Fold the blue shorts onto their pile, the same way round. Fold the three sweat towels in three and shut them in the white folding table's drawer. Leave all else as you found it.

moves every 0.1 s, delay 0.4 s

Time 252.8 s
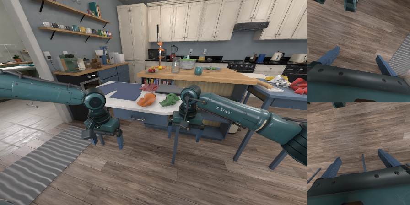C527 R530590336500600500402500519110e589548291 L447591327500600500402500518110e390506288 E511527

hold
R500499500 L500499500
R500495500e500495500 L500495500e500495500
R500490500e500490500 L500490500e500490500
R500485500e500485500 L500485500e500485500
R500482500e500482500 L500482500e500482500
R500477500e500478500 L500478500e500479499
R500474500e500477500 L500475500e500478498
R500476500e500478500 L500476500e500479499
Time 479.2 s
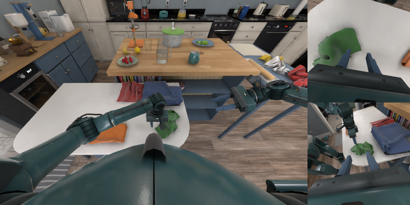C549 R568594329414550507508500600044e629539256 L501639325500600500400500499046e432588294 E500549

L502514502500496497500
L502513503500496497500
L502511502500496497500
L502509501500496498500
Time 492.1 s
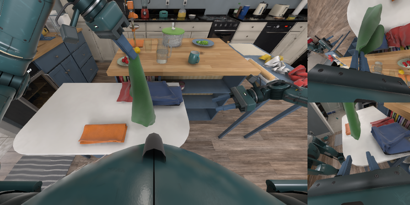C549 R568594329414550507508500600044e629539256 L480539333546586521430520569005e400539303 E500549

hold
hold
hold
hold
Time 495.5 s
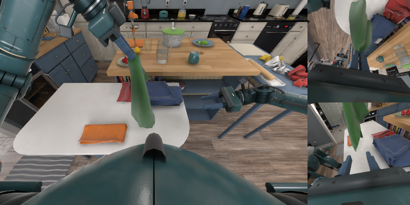C549 R552591330406533509510500600044e627541261 L479539334544587520484486598005e401539304 E500549

R490498501500500504500 L500500500506512503500e493489496
R489497500500500504500 L499499501507512503500
R489497501501500504500 L499500501507513503500
R490498501501500503500 L499500501506513503500
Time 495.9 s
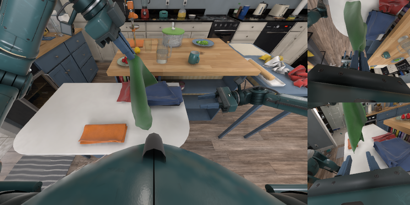C549 R549590330405529510511500599044e627542262 L479539334544588520500478598005e401539304 E500549

R489498501500500504500 L500500501506513504500
R489498501500501504500 L500500500507512504500
R490498501500501504500 L499500500507512503500
R490498501501500503500 L499500501506513503500
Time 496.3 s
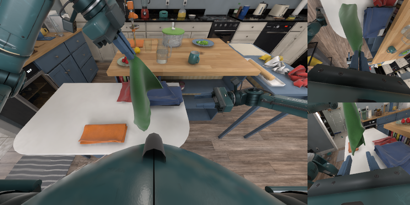C549 R544589331403523511511499599044e626544264 L479539335544588520519470593005e399537303 E500549

R490498501501500504500 L499500501506513503500
R490498501500500504500 L500500501506513504500
R490498500500501504500 L499500500507512503500
R490497501501501503500 L499500500507512503500
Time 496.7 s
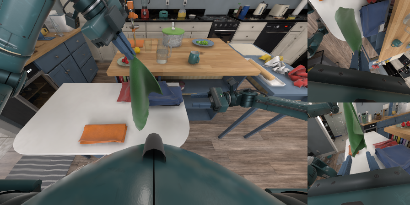C549 R540589331402518511512500599044e625545266 L479539335543588520536463585005e400537303 E500549

R490498501501501503500e497501506 L499500501506513503500
R489497501500500504500 L500500501506513504500
R489497501500500504500 L500500501506513503500
R490498501500500504500 L500500500507513503500
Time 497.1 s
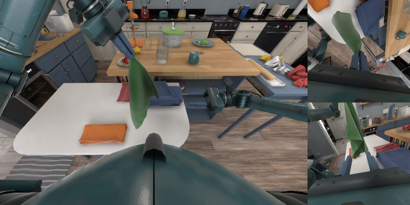C549 R536588332401513512512500599044e624547268 L478539335542588520553458573005e400537303 E500549

R490498500501500504500 L499499500507512503500
R490498501501501504500 L499500501507512504500
R491498501500501503500 L499500501505511503500
R492498500500500503500 L500500500504510502500
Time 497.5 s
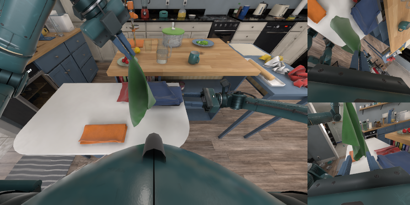C549 R531587332401507513513500599044e623548270 L478539336542589520568455558005e400537303 E500549

R494499500 L500500500503507502500
R497499500500500501500 L500500500503505501500
R499499501
hold
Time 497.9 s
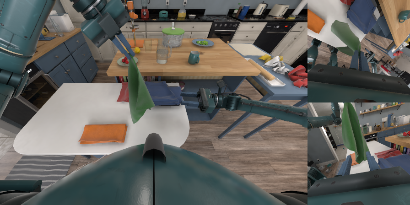C549 R527586332401502513513500599044e622550272 L478539336541589521578454542005e400537303 E500549

hold
hold
hold
hold
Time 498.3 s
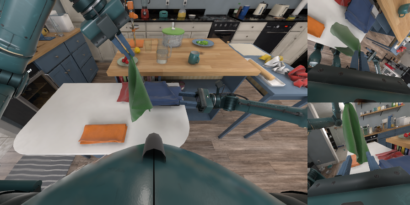C549 R525585332401500513513500599044e621551273 L478539336542588521582453534005e400538303 E500549

hold
hold
hold
hold
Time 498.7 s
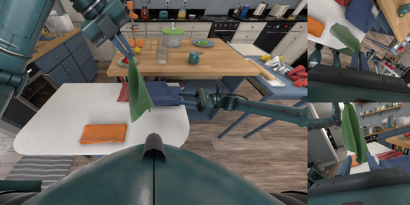C549 R525585332401500513513500599044e621551273 L478539336542588521582453534005e400538303 E500549

hold
hold
hold
hold
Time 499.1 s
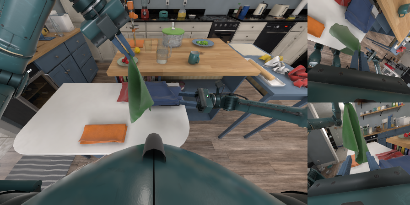C549 R525585332401500513513500599044e621551273 L478539336542588521582453534005e400538303 E500549

hold
hold
hold
hold
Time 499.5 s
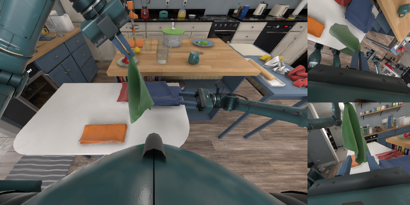C549 R525585332401500513513500599044e621551273 L478539336542588521582453534005e400538303 E500549

hold
hold
hold
hold
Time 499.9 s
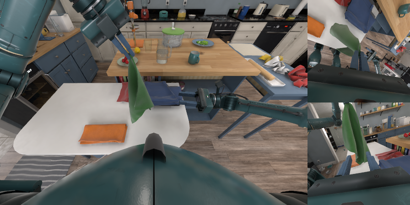C549 R525585332401500513513500599044e621551273 L478539336542588521582453534005e400538303 E500549

hold
hold
hold
hold
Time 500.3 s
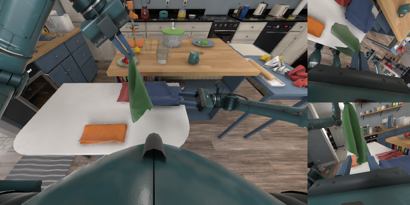C549 R525585332401500513513500599044e621551273 L478539336542588521582453534005e400538303 E500549

hold
hold
hold
hold
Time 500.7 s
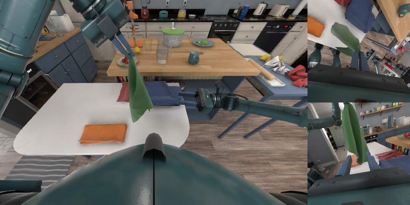C549 R525585332401500513513500599044e621551273 L478539336542588521582453534005e400538303 E500549

hold
hold
hold
hold
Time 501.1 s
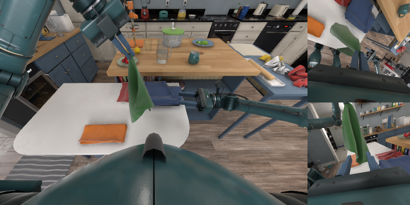C549 R525585332401500513513500599044e621551273 L478539336542588521582453534005e400538303 E500549

hold
hold
hold
R500500499500501500500 L500500500499498500500
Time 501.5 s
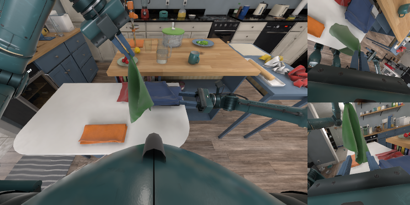C549 R525585332401500513513500599044e621551273 L478539336542588521582453534005e400538303 E500549

L500500500498496500500
R499500500500502500500 L500500500497493499500
R499500500500502500500 L500500500496491498500
R498500499500502500500 L500500500495490497500
R498500499500503500500 L500500500495489497500e498497499
